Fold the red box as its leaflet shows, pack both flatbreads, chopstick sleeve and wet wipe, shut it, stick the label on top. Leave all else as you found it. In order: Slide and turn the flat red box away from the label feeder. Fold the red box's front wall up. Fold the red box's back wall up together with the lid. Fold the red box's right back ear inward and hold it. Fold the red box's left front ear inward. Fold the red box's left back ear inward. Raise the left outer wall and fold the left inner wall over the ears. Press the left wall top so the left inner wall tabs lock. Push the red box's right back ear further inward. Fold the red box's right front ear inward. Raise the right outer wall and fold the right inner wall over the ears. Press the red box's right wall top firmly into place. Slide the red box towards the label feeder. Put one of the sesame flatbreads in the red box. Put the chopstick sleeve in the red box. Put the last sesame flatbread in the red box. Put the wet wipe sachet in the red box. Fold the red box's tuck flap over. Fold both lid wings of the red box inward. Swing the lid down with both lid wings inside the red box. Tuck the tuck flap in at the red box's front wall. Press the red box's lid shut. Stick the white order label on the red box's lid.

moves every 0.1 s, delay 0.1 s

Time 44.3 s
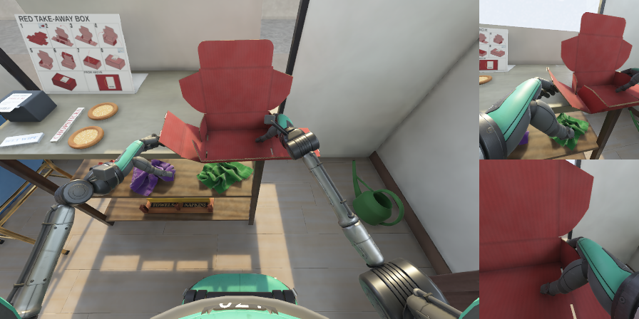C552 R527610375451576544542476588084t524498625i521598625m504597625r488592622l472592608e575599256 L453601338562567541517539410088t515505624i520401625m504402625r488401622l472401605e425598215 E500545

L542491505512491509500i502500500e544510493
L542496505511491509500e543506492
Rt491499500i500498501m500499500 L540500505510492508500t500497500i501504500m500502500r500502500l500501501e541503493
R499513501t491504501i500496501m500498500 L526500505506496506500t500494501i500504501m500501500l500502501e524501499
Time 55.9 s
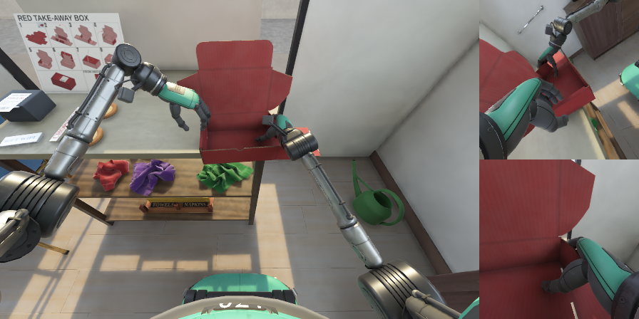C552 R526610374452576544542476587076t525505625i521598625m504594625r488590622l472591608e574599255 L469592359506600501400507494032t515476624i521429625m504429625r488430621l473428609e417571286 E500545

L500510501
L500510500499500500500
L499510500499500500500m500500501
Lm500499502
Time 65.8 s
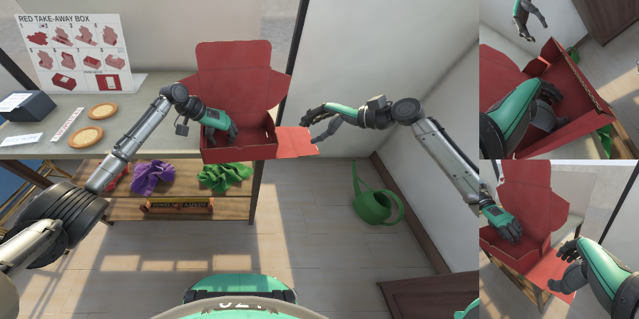C552 R562597355436577498476483596053t515513624i521580625m504581625r488581622l472583609e614576250 L489611363500599513401502489040t515481625i522426626m504425625r488425621l473423609e426578285 E500545

R543539488497508520500 Lt501497499
R537543490498507517500
R522550495498504510500
R508552499499502504500
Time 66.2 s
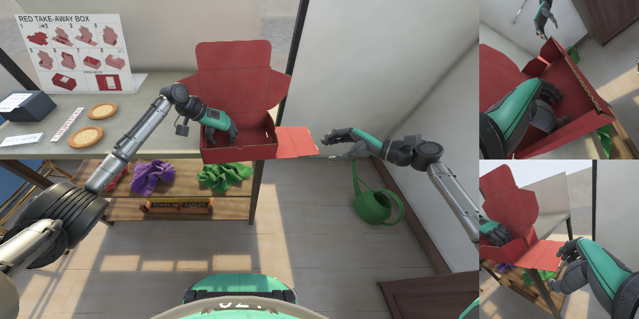C552 R579614350417556504493482598053t515513624i521580625m504581625r488581622l472583609e608585243 L489611363500599513401501489040t515481624i521426625m504425625r488425621l473423609e426578285 E500545

R500534501 Li500500501
R499513501
Li499500501
hold
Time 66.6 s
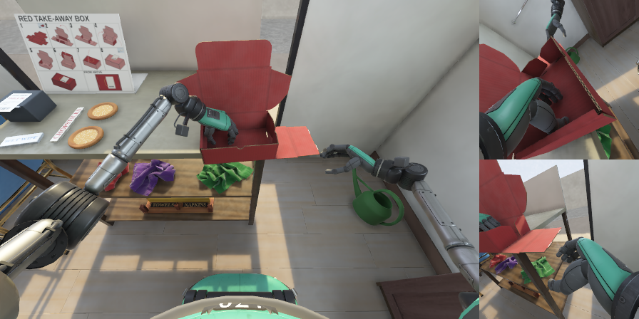C552 R580625349416555505494482598053t515513624i521580625m504581625r488581622l472583609e604587245 L489611363501599513401502490040t514481624i521426625m504425625r488425621l473423609e426578285 E500545

Lt502496501
Li500499500
R501500502 Lt503496501
R501500503 Li500499500
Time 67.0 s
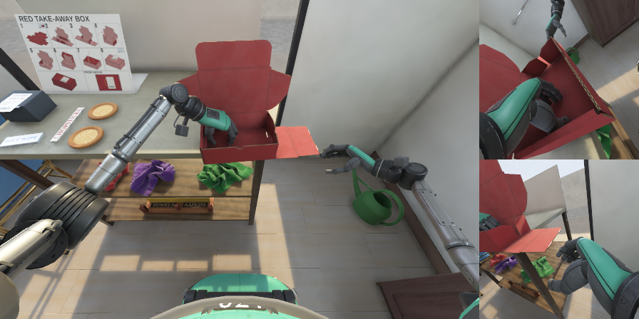C552 R580625349417555505494482598053t515513624i521580625m504581625r488581622l472583609e604587245 L489611363500599513401502490040t514480625i521426625m504425625r488425621l473423609e426578285 E500545

Lt503497500
hold
hold
R489502503499499500500 Lt503497500
R479502505 L499514500
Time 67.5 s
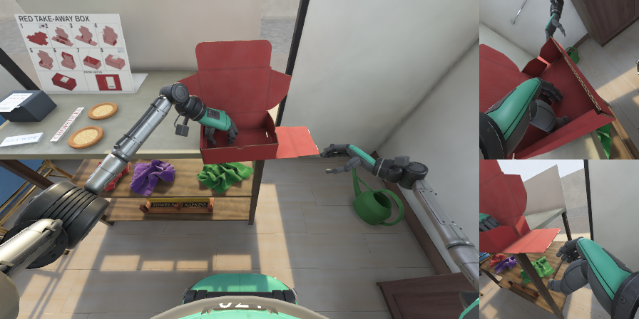C552 R580625350417555504494482598053t515513624i521580625m504581625r488581622l472583609e604587245 L489611363500599513401501490040t514480625i521426625m504425625r488425621l473423609e426578285 E500545

R475502506500499500500e497502502 Lt504497500
R477499505500499500500
R484484504500500498500
R490468502501501495500
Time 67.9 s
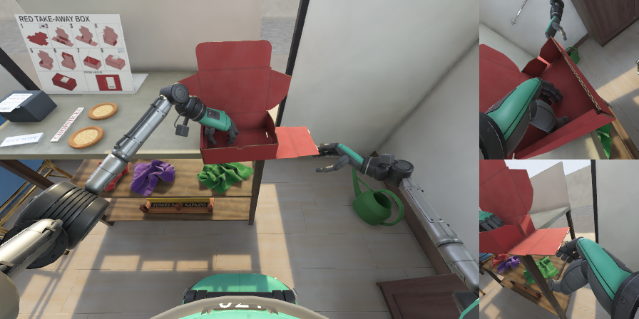C552 R570624351417555503492483598053t515513624i521580625m504581625r488581622l472583609e604588245 L489611363500599513401501490040t514481624i521426625m504425625r488425621l473423609e426578285 E500545

R488460499505504491500
R482460498509506489500
R475463498509504489500i501500500
R470467498507501489500i501499500
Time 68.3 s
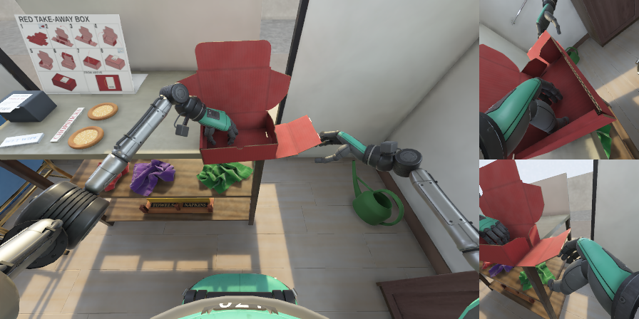C552 R565607351425565514496474597053t515513624i520581625m504581625r488581622l472583609e612582238 L488611363500599513401501490040t514481624i521426625m504425625r488425621l473423609e426578285 E500545

R466471498506499489500
R463476498506498489500
R459482498505498489500i501498500 Lt505496500
R458487498504499489500
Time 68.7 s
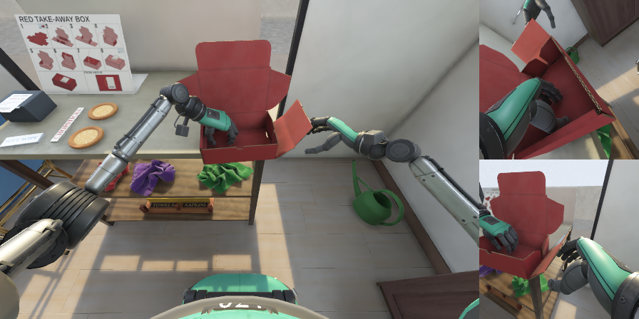C552 R551595350437575520490466594053t515513624i521581625m504581625r488581622l472583609e615578241 L489611363500599513401501490040t514481624i521426625m504425625r488425621l473423609e426578285 E500545

R457492498504499490500 Li500498501
R460496499505499491500
R473501501507498493500
R485505501510497495500
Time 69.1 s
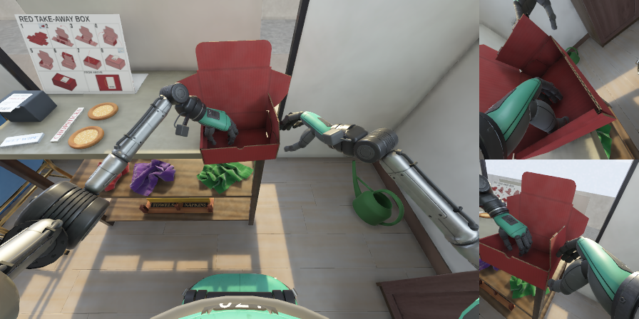C552 R534592349448581526484461591052t515513624i521579625m504581625r488581622l472583609e608584246 L489611363500599513401502490040t515481624i521426626m504425625r488425621l473423609e426578285 E500545

R491510501511496495500i501501501
R492511502511496495500i501502501
R493512503511496495500 Li499498500
R494511503509495494500t500499500i501503500m500502500r500502500l500502500
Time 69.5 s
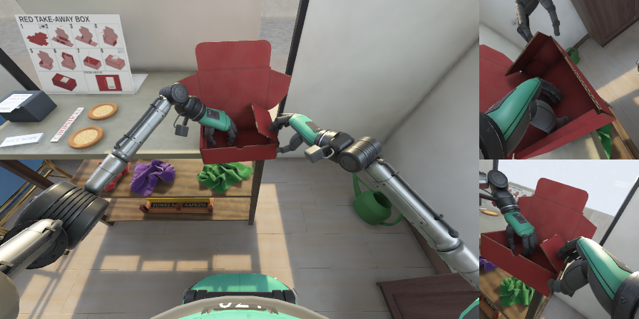C552 R530594349452580537477448582053t515513624i521580626m504581625r488581622l472583609e607586244 L488611363501599513401502490040t515481624i521426626m504425625r488425621l473423609e426578285 E500545

R497507504496492490500
R501501506483489485500i501502500 Li500498500
R503499507477487482500t500499500i500501500
R503500506476486481500i499500500 Lt506497500
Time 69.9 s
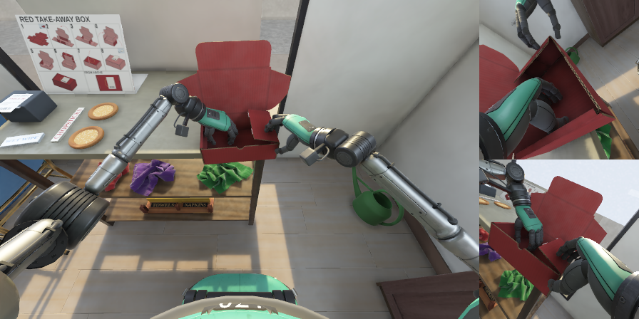C552 R529595350462590523458461582056t515512624i522583626m504582624r488583622l472585609e611577258 L488611363500599514401502490040t514480624i521425625m504425625r488425621l473423609e426578285 E500545

R503499507479483481500 Lt506497500
R502498509484479482500
R502500510490474485500m499499501
R501502510495471490500
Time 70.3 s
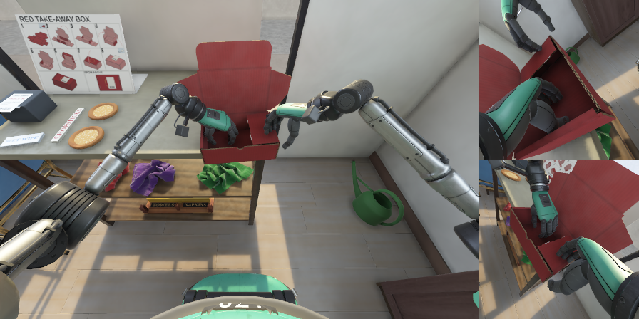C552 R531593351487599492430497572056t515512624i521583626m504582625r488582622l472585609e604569277 L489611363500599514401502490040t515480624i521425625m504425625r488425621l473423609e426578285 E500545

R502504511500470496500 Li500499501
R502506511504469502500m500502502
R501508511507469507500
R500510512508470510500m500505502 Lt506497500i500499500
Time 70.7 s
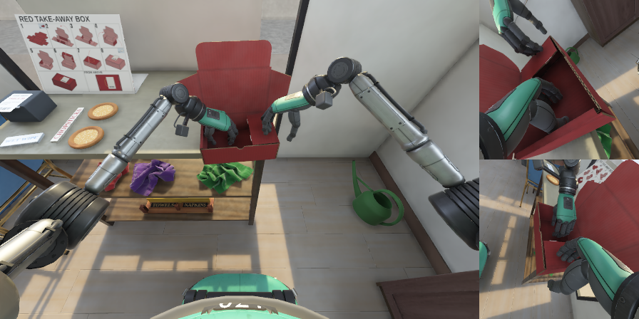C552 R532593354495600492406498534054t515511624i521583626m504579625r488583622l472585609e598567284 L489611363501599514401502490040t515481624i521426625m504425625r488425621l473423609e426578285 E500545

R500512512508471512500m499506502
R499513512507474513500t500503500i500498500m500498501r500497500l500498500
R499514509504484508500t500505500i500496500m500495500r500495500l500496500
R498516505502494500500i500496500m500495499r500495500l500496500 Lt506497501i499499501
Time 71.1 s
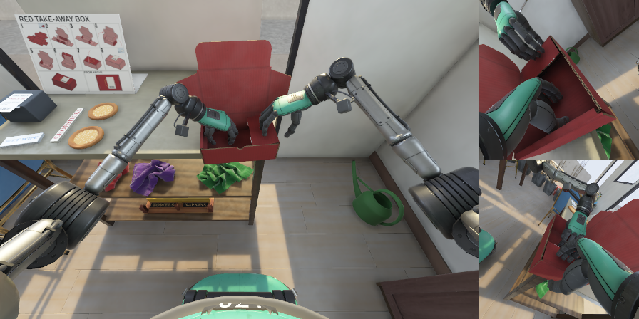C552 R531597358480598498402480494053t515513624i521582626m504581627r488581622l472584609e591568287 L489611363500599513401502490040t515481624i521425625m504425625r488425621l473423609e426578285 E500545

R496518502501499492500t500499500i500499500m500498499r500496500l500496500
R495518502501501488500t500503499i500499499m500498499r500495500l500495500
R497513502500501491500t501506499i500498499
Rm500497500
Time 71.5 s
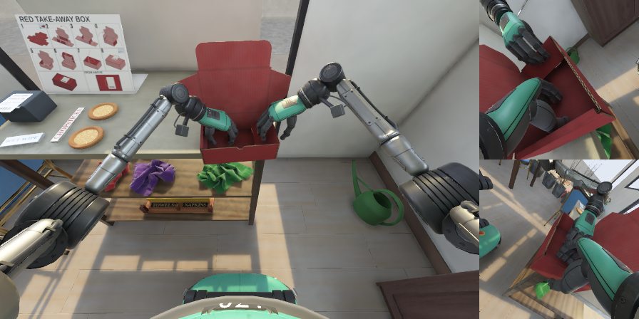C552 R530602358491600500401491491046t515517624i521578625m504578625r488575622l472578609e590568289 L489611363500599514401502490040t515480625i521426626m504425625r488425621l473423609e427578285 E500545

Rt500505500i500497500m500496500l500497500 Lt506498500
Rt499497501i500499501m500500501r500503500l500502500 Lt506498500
Rr500504500
Lt506498500i500500499
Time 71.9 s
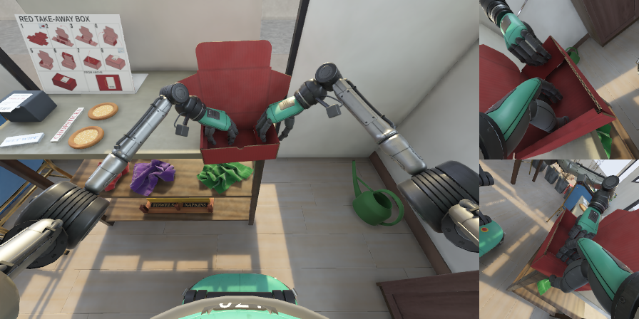C552 R530602358492600500401492491042t515520624i521577625m504576625r488575622l472577610e590568289 L489611363500599514401502490040t515481625i520425626m504425625r488425621l473423609e426578285 E500545

R499509503500500497500t500505500r500495500l500496500
R498517504500500494500r500495500l500496500
R499521504500500493500t500506500r500495500l500496500
R501521504t500505500r500501500l500496500 Li501501500
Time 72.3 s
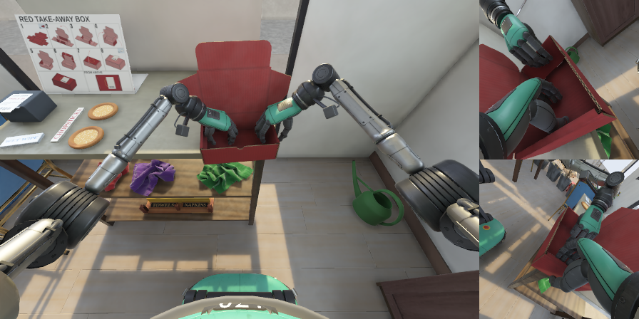C552 R529606358498600500401498490039t515522625i521577626m504577625r488573621l472575610e588567290 L489611363500599514401501490040t515481624i521425625m504425625r488425621l473423609e426578285 E500545

R502516503t500504500l500496500
R502510502t500504500l500496500 Li501501501
Rt500504500l500495500
Rt500504500l500495500
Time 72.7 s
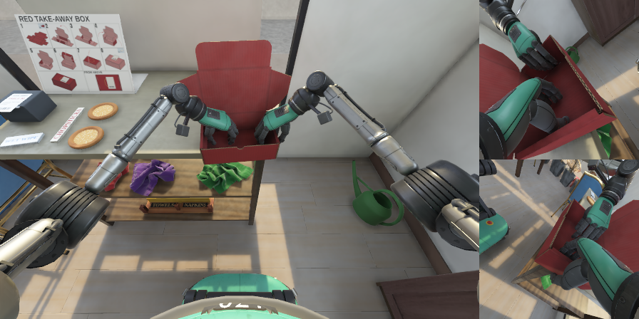C552 R530610359500600500401500490034t515528625i521577626m504577625r488574621l472570610e587568289 L489611363500599514401501490040t516481624i521425625m504425625r488425621l473423609e426578285 E500545

Rt500504500l500500499 Lt505498500
Rt500504500 Li500501500
R503503502499501502500t500504500l500501500
R505503502499501503500t500504500
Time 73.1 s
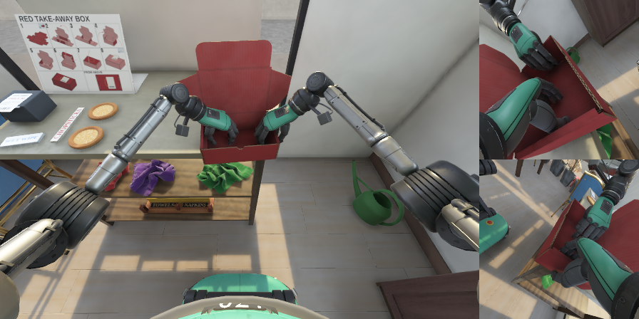C552 R530610359500600500400500490029t515533625i521577626m504577625r488574622l472570609e588568289 L489611363500599514401502490040t516481624i521426626m504425625r488425621l473423609e427578285 E500545

R506502502499500504500t500504500
R508502503499500504500t500504500r500499500 Lt504498501
R508502503499501504500t500504500r500499500l501499500
R508501503500501503500t500504500r500499500
